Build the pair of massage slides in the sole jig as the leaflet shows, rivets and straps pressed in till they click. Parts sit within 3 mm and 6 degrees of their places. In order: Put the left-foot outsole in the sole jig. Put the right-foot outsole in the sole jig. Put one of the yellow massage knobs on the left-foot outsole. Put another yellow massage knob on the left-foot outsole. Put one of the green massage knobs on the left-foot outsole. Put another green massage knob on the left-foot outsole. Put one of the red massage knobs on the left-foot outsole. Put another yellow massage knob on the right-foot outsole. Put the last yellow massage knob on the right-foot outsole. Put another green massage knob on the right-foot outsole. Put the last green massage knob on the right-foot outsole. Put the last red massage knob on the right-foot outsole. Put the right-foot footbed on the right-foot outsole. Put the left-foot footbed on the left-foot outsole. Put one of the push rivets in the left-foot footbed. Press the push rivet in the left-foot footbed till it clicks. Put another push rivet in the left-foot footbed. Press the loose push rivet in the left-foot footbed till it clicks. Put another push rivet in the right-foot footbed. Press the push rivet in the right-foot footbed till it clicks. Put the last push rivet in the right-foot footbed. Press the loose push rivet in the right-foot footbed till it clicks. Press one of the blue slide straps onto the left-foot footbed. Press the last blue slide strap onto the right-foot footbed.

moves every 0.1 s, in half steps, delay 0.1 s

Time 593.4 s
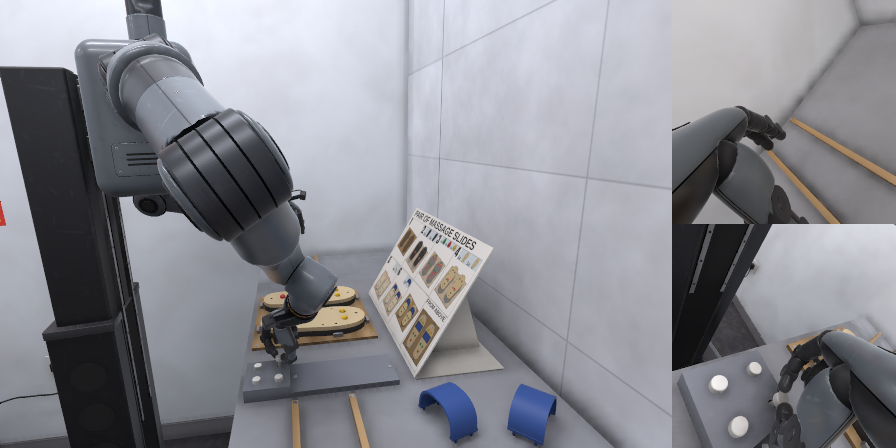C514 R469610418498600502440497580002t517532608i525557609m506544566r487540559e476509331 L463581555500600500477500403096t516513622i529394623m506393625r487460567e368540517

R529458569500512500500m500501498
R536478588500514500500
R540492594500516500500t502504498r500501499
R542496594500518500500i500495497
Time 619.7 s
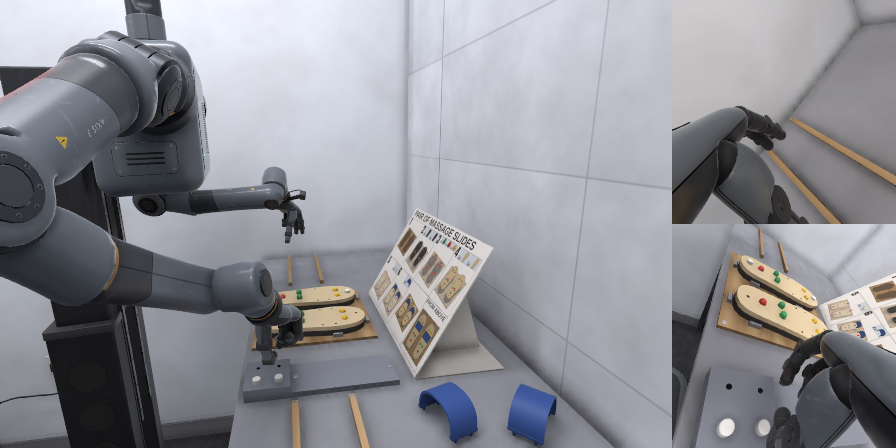C514 R469606409501600503537497593012t517527607i526566609m506544575r487540567e428510318 L463581554500600500477500403096t516513622i529394623m506393625r487460567e368540517

R501528494
hold
hold
hold
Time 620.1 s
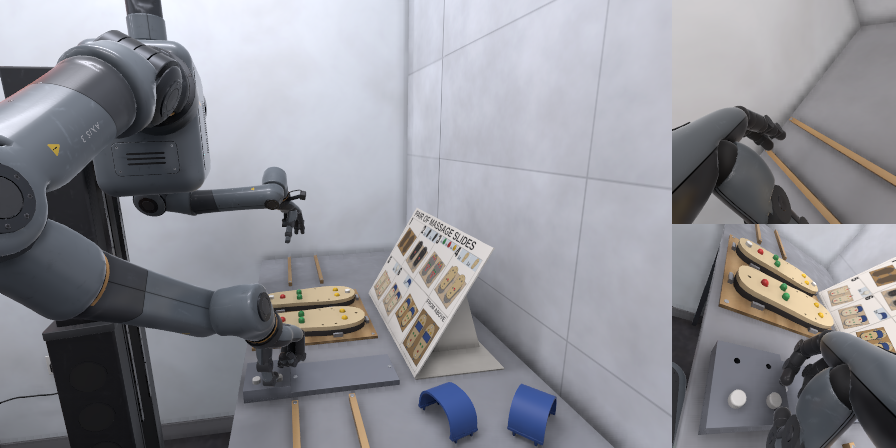C514 R469612405501600502539497592012t517527607i526566609m506544575r487540567e426513319 L463581555500600500477500403096t516513622i529394623m506393625r487460567e368540517

R502502501
R501506503
R501508503
R501510503
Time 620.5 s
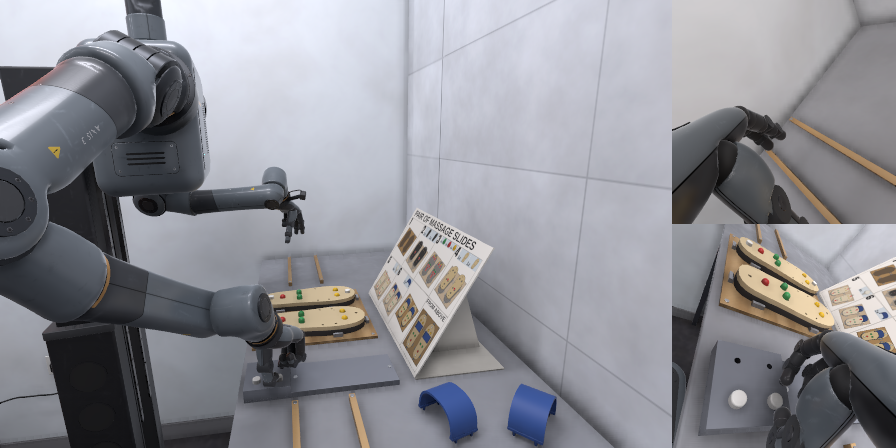C514 R469613406501600502539498592012t517527607i526566609m506544575r487540567e426513320 L463581555500600500477500403096t516513622i529394623m506393625r487460567e368540517

R500512500
R500512500
R501510503
R500510500
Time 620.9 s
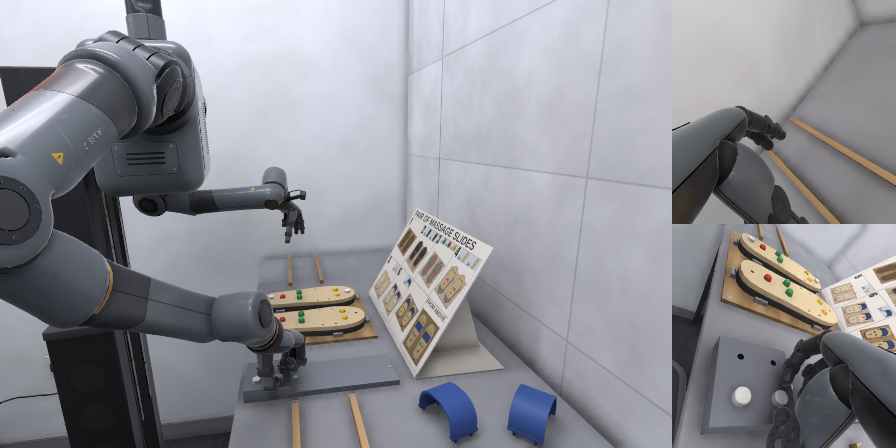C514 R469616406501600502539498592012t517527607i526566609m506544575r487540567e426515321 L463581555500600500477500403096t516513622i529394623m506393625r487460567e368540517

R500508500
R500500500
Rt500499501
hold
hold
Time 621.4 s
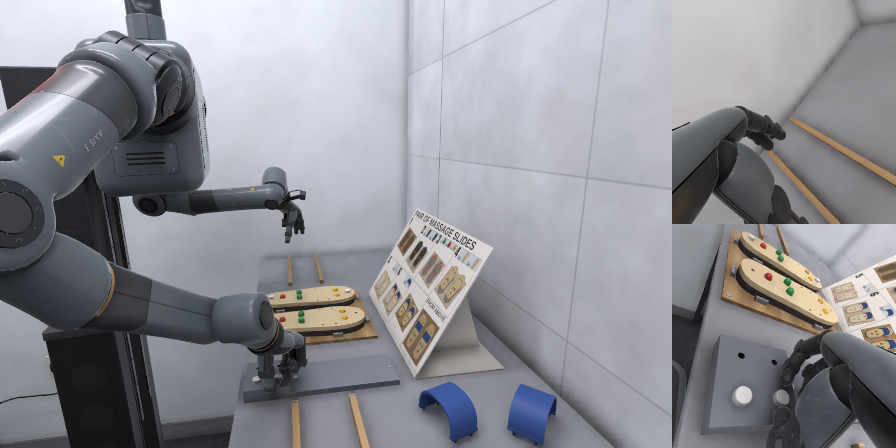C514 R469616406501600502539498592012t517527607i526566609m506544575r487540567e426516321 L463581555500600500477500403096t516513622i529394623m506393625r487460567e368540517

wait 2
Rt500502501i500497500
R498500499t500504500i500495500
hold
Rt500503500i500495500
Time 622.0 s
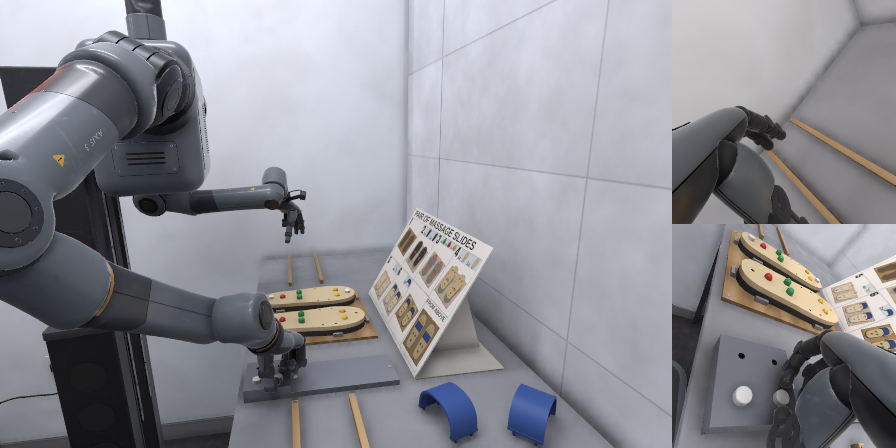C514 R469616406501600502539498592008t517529607i525563609m506544575r487540567e426516321 L463581555500600500477500403096t516513622i529394623m506393625r487460567e368540517

Rt500502500i500495500
Ri500495500
Rt500502500i500495500
Rt500500499i500499499
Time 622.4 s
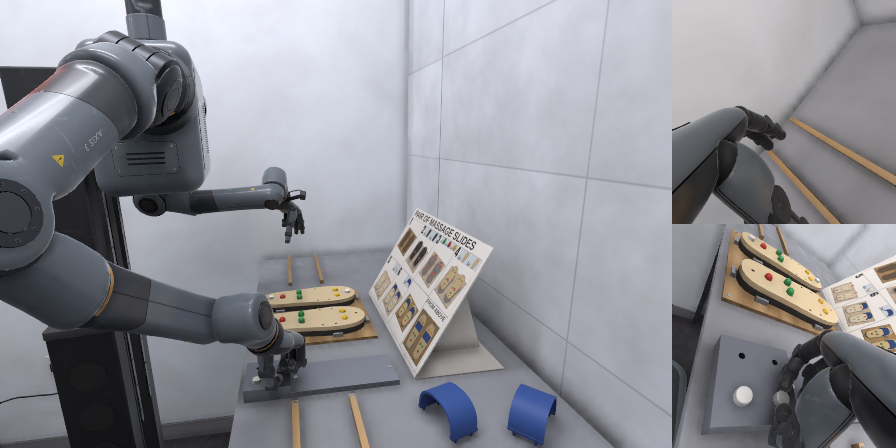C514 R469616406501600502539498592004t517531607i525558609m506544575r487540567e426516321 L463581555500600500477500403096t516513622i529394623m506393625r487460567e368540517

Rt501504498i500496497m500500498r500500498
Rt501507497i499493495m500500497r500500497
Rt501508497
Rt501510496i499490495m500500497r500500497
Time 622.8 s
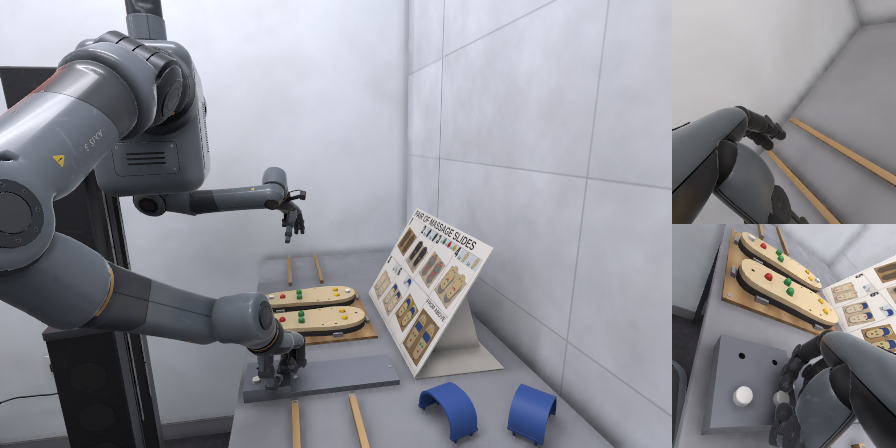C514 R469616406501600502539498592003t517532607i525558608m506544572r487540565e426516321 L463581555500600500477500403096t516513622i529394623m506393625r487460567e368540517

Rm500500497r500500497
Rm500500497
Rm500500497r500500497
R501496498m500500497
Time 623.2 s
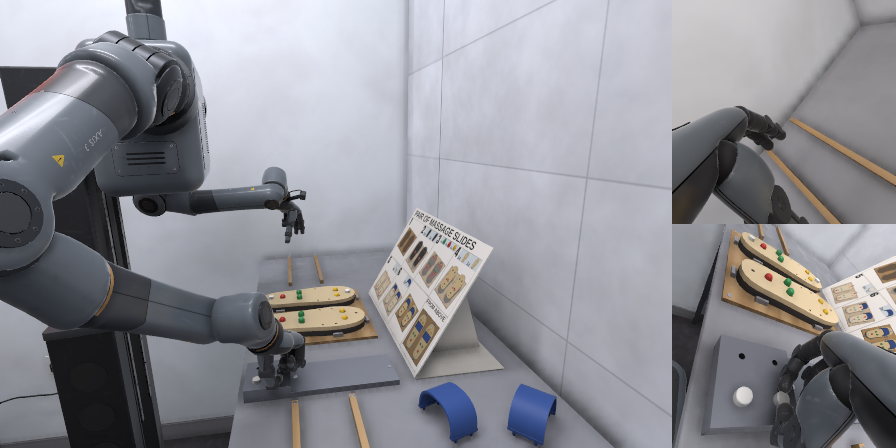C514 R469616406501600502539498592003t516532607i525557609m506544569r487540562e426516321 L463581555500600500477500403096t516513622i529394623m506393625r487460567e368540517

R501478498
R504458502m500500497r500501497
R514440519500496500500
R526436542500490500500
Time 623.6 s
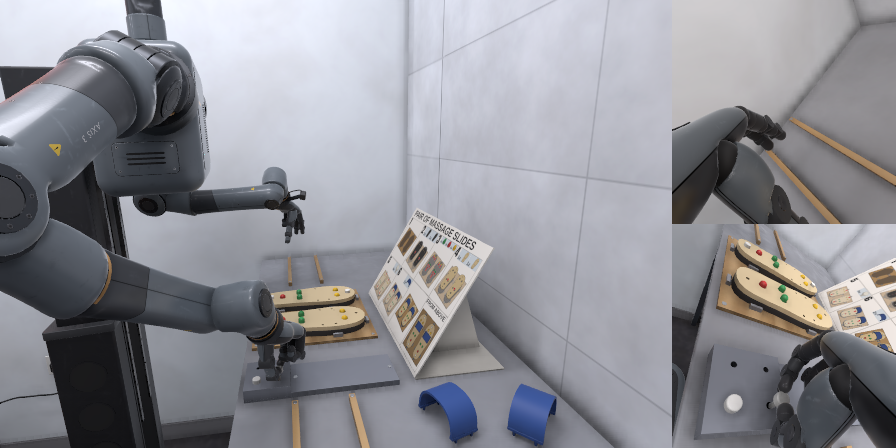C514 R470610407501600502539498592002t516532607i525557609m506544566r487541558e427513319 L463581555500600500477500403096t516513622i529394623m506393625r487460567e368540517

R539454565500484500500t503509496m500501498r500501499
R550474585500480500500
R556488592500480500500
R556494592499478502500
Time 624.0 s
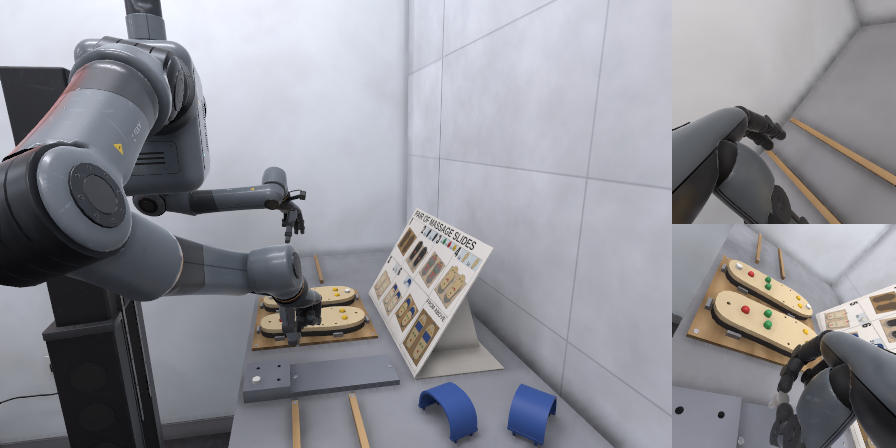C514 R480601422501600502527498596003t517532607i525557609m506545563r487542557e443515321 L463581554500600500477500403096t516513622i529394623m506393625r487460567e368540517

R554498591499478502500
R555498589502478501500
R557498590502478501500
R557498590500480500500
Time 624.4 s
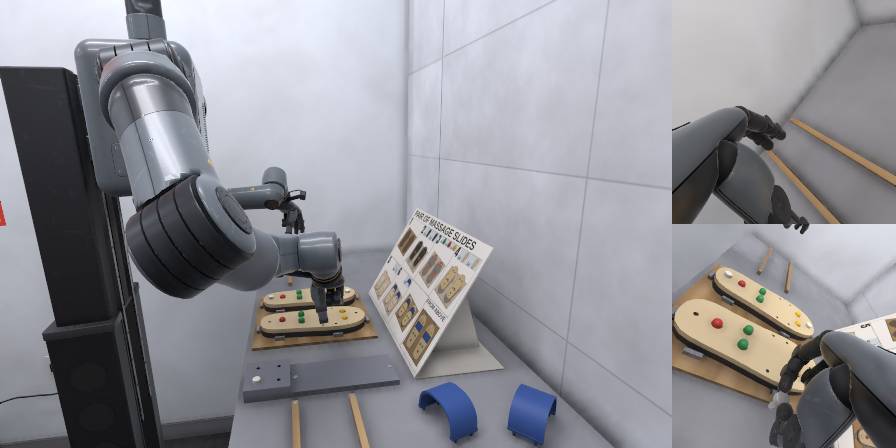C514 R491601439500600502513498599003t517532607i525557609m506545563r487542557e465523334 L463581555500600500477500403096t516513622i529394623m506393625r487460567e368540517

R557498590501480498500
R555502589501480498500
R551510583500480500500
R543518573500482500500e544502584
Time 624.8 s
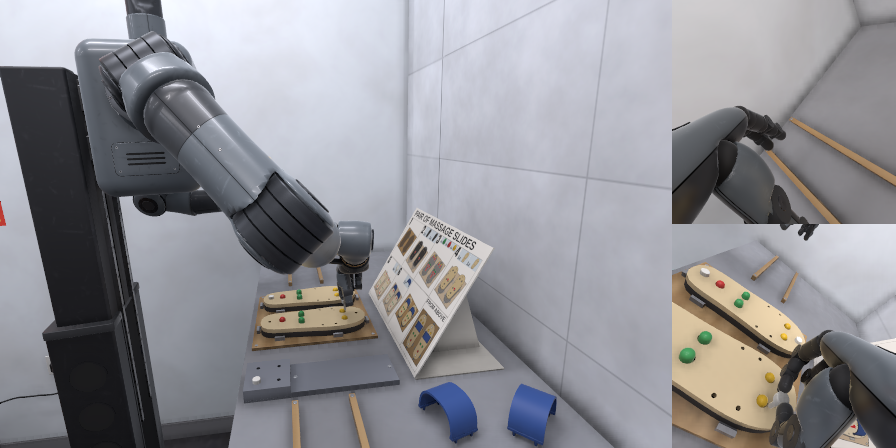C514 R505602461500600502495498600003t517532607i525557609m506545563r487542557e484526353 L463581555500600500477500403096t516513622i529394623m506393625r487460567e368540517

R530524548502490501500
R514528523502496501500
R506518507501498498500
hold
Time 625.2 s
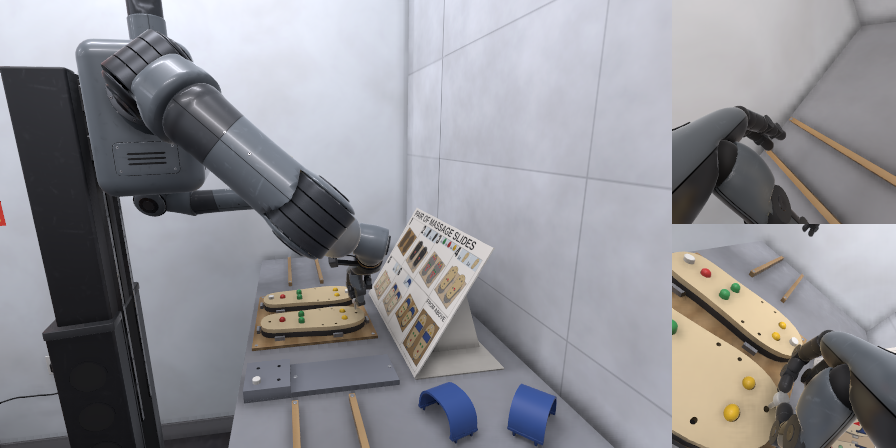C514 R511607470499600502488498599003t517532607i525557609m506545563r487542557e490526367 L463581555500600500477500403096t516513622i529394623m506393625r487460567e368540517

hold
hold
R500502500
R500504500
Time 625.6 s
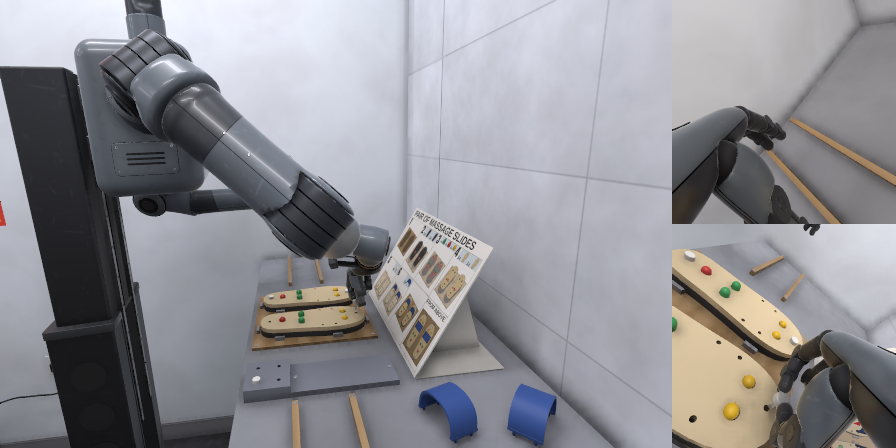C514 R511607470500600502488498599003t517532607i525557609m506545563r487542557e490527368 L463581555500600500477500403096t516513622i529394623m506393625r487460567e368540517

R498506499
R498510499
R500512500
R500512500
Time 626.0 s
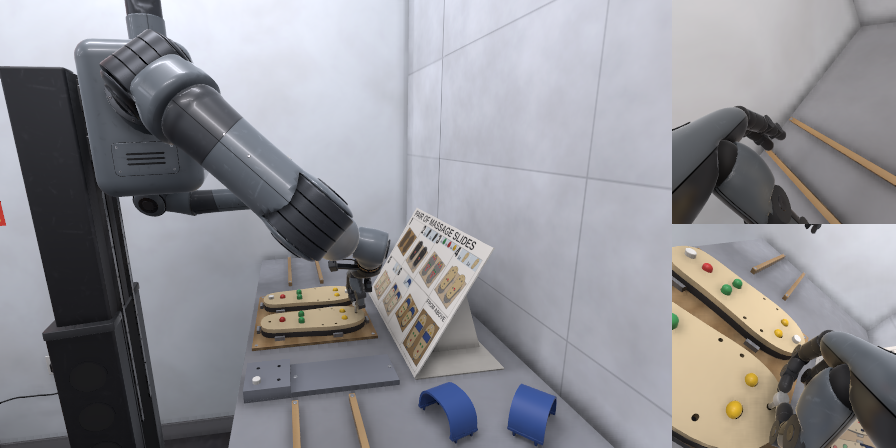C514 R511609470500600502488498599003t517532607i525557609m506545563r487542557e490527368 L463581555500600500477500403096t516513622i529394623m506393625r487460567e368540517

R500510500
R500510500
R501512498
R499512497
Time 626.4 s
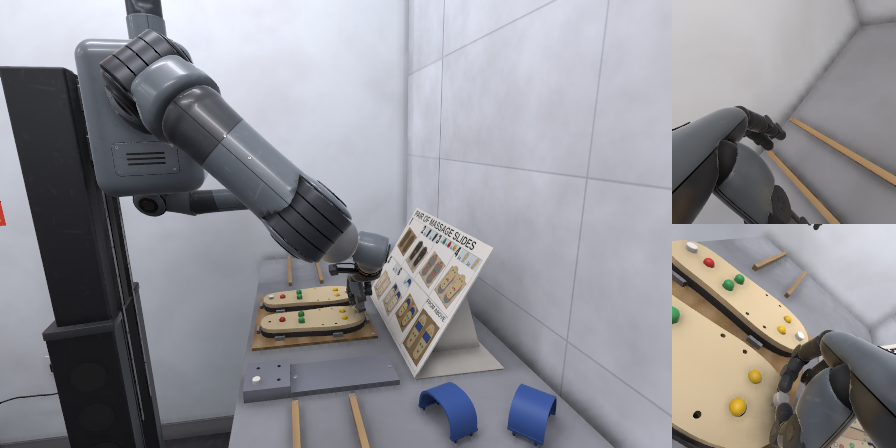C514 R511612470500600502488498599003t517532607i525557609m506545563r487542557e490528369 L463581555500600500477500403096t516513622i529394623m506393625r487460567e368540517

R498510499
R500510500
R500510500
hold
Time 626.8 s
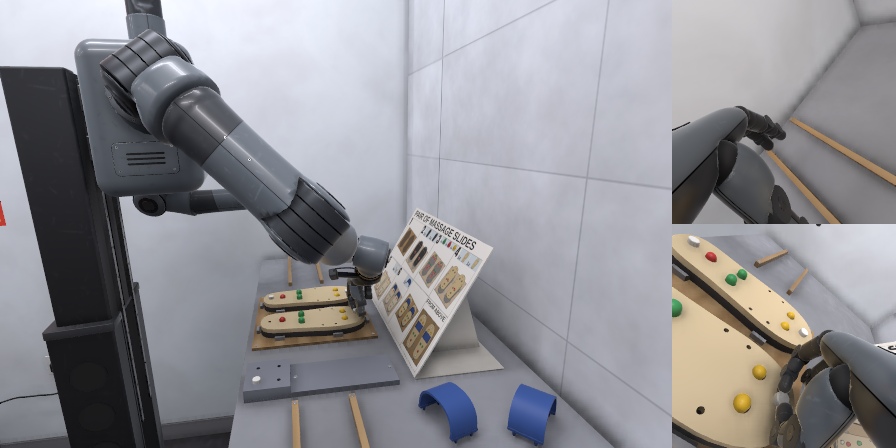C514 R511614470500600502488498599003t517532607i525557609m506545563r487542557e489529370 L463581555500600500477500403096t516513622i529394623m506393625r487460567e368540517

R500500500
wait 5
Rt502508497i499491495r500501500
R498500499t501503499i500496498
Rt500499500i500501500r500499500
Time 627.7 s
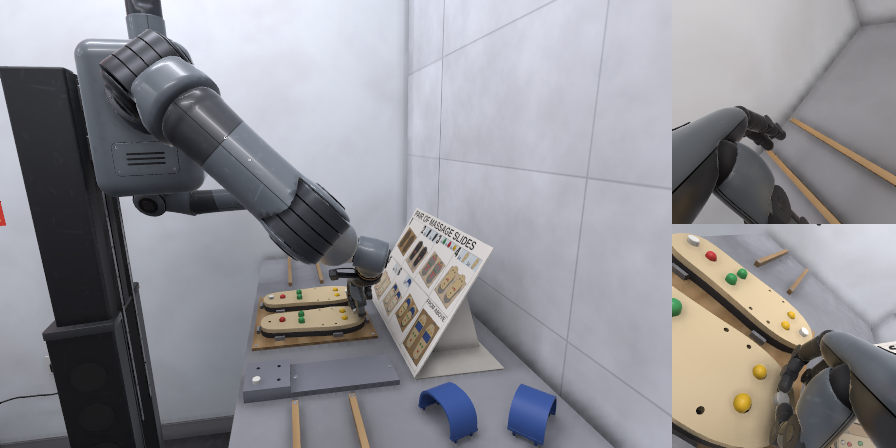C514 R511614470500600502488498599003t517532607i525557609m506545563r486542557e489529370 L463581555500600500477500403096t516513622i529394623m506393625r487460567e368540517

Rr500499500
Rt500498500i500502500
Rt500497500i500503500
Rt500495501i500506500m500500501
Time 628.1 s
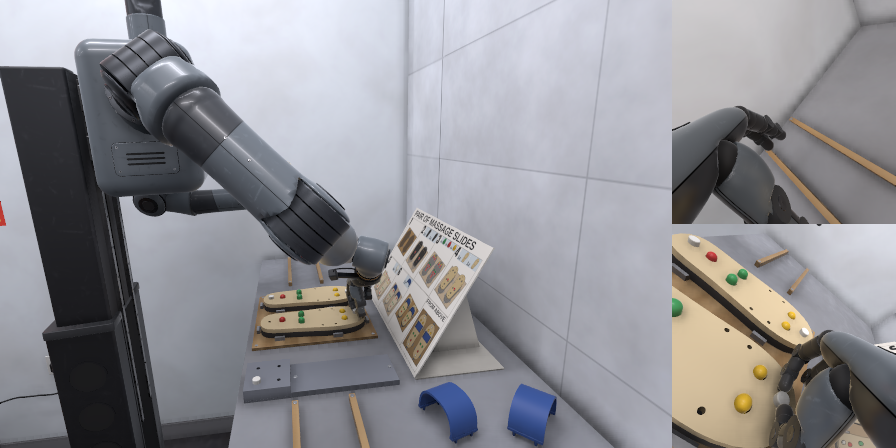C514 R511614470500600502488498599005t517530607i525559609m506545563r487542557e489529370 L463581555500600500477500403096t516513622i529394623m506393625r487460567e368540517

Rt501496500i501507500m500499505r500499505
Rt501499500m500498507r500498506
Ri500502500m500498508r500498506
R500498500t500501500m500500506r500500505
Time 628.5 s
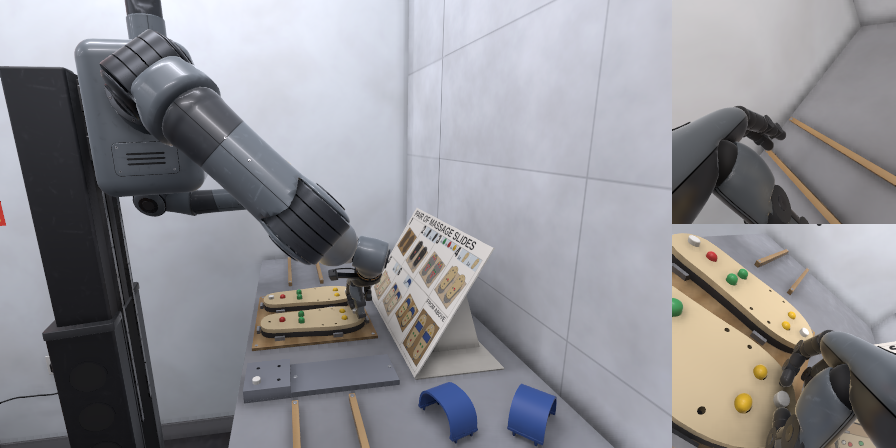C514 R511614470500600502488498599012t517526607i526566609m506543569r487540562e489529370 L463581555500600500477500403096t516513622i529394623m506393625r487460567e368540517

Rm500501504r500501504
R500496500m500501503
R500492500r500500502
R500486500
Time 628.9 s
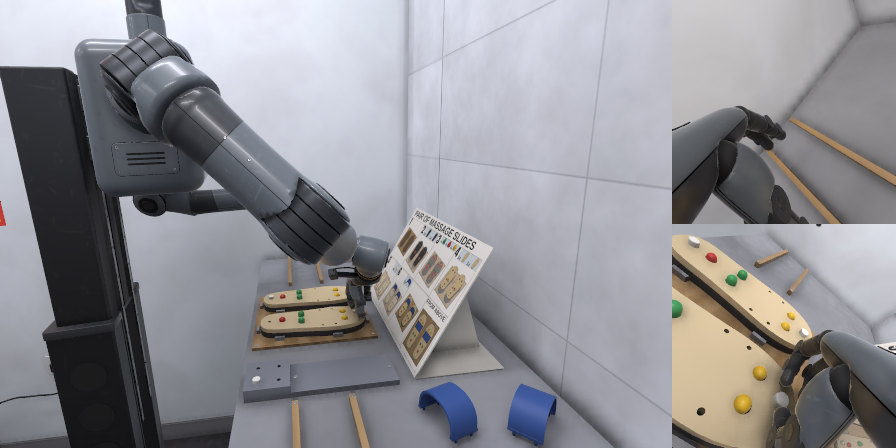C514 R511613470500600502488498599011t517527607i526566609m506544574r487541566e489529370 L463581555500600500477500403096t516513622i529394623m506393625r487460567e368540517

R500486500
R500486500
hold
hold
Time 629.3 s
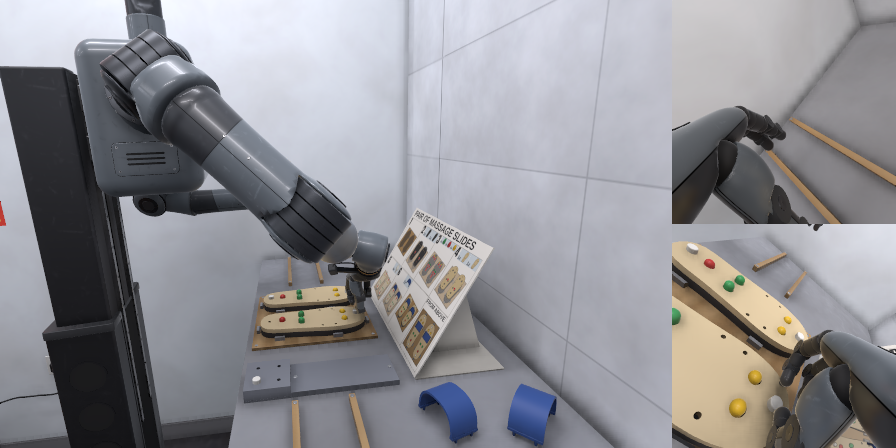C514 R511611470500600502488498599011t517527607i526566609m506544575r487540567e489528369 L463581555500600500477500403096t516513622i529394623m506393625r487460567e368540517

hold
Rt500504500i500495500
Rt500505500
Ri500495500
Ri500495500
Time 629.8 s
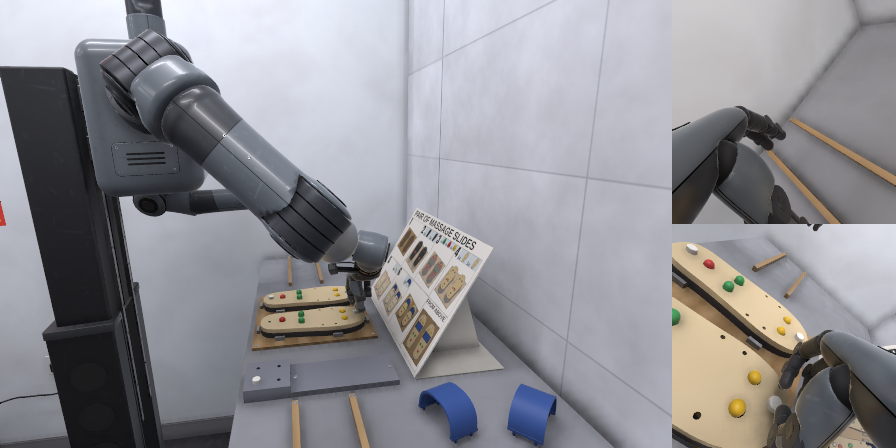C514 R511611470500600502488498599006t517530608i525561609m506544575r487540567e489528368 L463581555500600500477500403096t516513622i529394623m506393625r487460567e368540517

Ri500495500
Rt500501500i500495500
Rt500503500i500495500
Rt500504500i500495500
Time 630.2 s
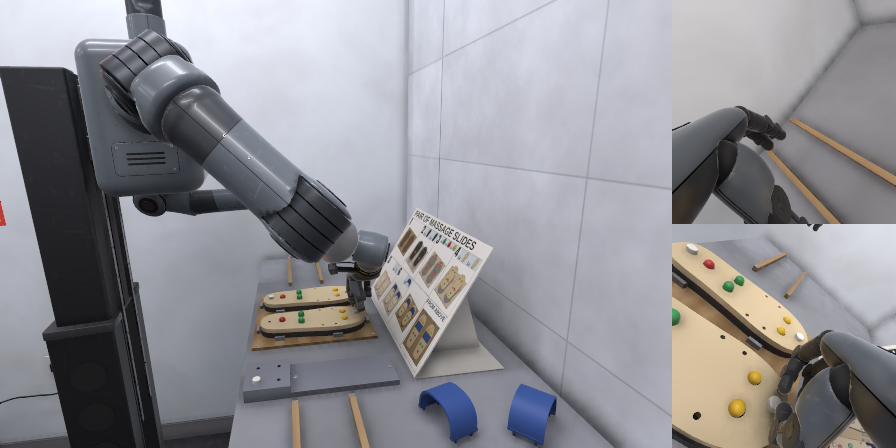C514 R511611470500600502488498599001t517532608i525556609m506544575r487540567e489528368 L463581555500600500477500403096t516513622i529394623m506393625r487460567e368540517

Rt500504500i500495500
Rt500504500
Rt500504500
R501506498t500504500
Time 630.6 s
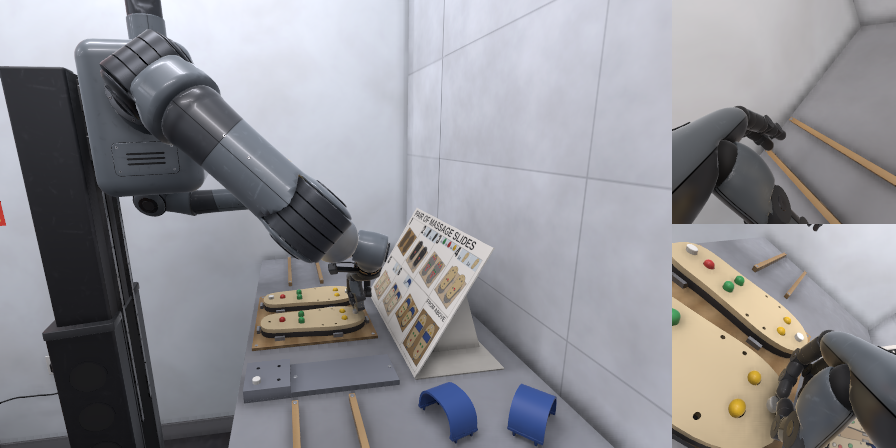C514 R511611470500600502488498599000t517536608i524551609m506544575r487540567e489528368 L463581555500600500477500403096t516513622i529394623m506393625r487460567e368540517

R501510498t500505500
R500512500t500501499i500498499
R500512500t501502498i500497498m500500498r500500498
R500514500t501503498i500495497m500500497r500500497
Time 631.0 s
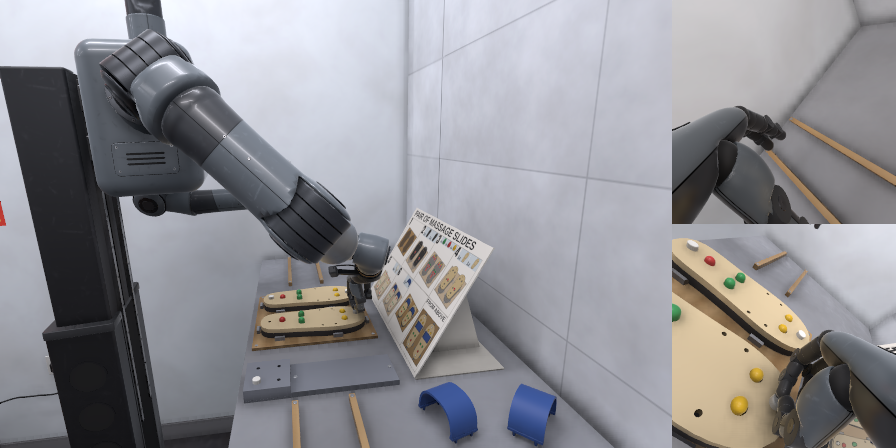C514 R511612470500600502488498599000t517540608i524551610m506544575r487540567e489528369 L463581555500600500477500403096t516513622i529394623m506393625r487460567e368540517

R501516498t501508496i499492495
R502520496t501510496i499491495m500500497r500500497
Rm500500497r500500497
R502500501500500500500m500500497
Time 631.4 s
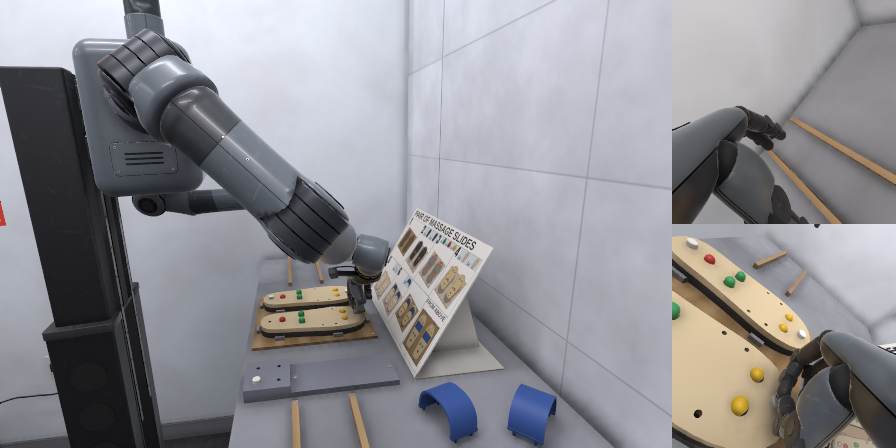C514 R511613471500600503488497599000t517539606i524550608m506544572r487540564e489529370 L463581554500600500477500403096t516513622i529394623m506393625r487460567e368540517

R501500498t502508497m500500497r500500497
Rm500500497
Rt503508496m500500497r500500497
Rm500500497r500501497
